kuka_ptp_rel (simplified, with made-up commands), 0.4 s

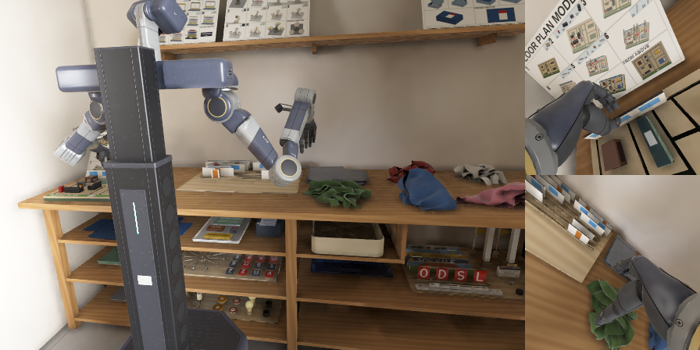R joints 94 47 -43 110 61 -103 -15, 352 -461 223, 0 0 -100, 100 0 0, 96, tips 15 -12 123, 21 106 124, 4 106 125, -13 107 122, -28 104 102. L joints 71 58 -53 53 64 -61 -32, 533 583 91, 5 -1 -100, -100 -5 -5, 14, tips 15 -32 124, 24 -61 125, 6 -61 125, -10 -41 65, -22 -39 59. Torso joints 556. Base. Camera -999 -531 477, 95 17 -26, 17 -99 -3

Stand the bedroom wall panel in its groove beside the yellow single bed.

R: PTP_REL {A1 0.03, A2 -0.15, A3 -0.10, A4 0.04, A5 -0.14, A6 0.08, A7 -0.07}
L: PTP_REL {A1 -2.28, A2 -1.11, A3 -3.95, A4 12.44, A5 -6.23, A6 -2.93, A7 15.29}
L: GRIP(14.2)
L: SET_ring({ring_x 0.0, ring_y -0.1, ring_z 1.0})
L: SET_little({little_x -0.9, little_y -0.7, little_z -1.1})
SET_torso({t1 0.9})
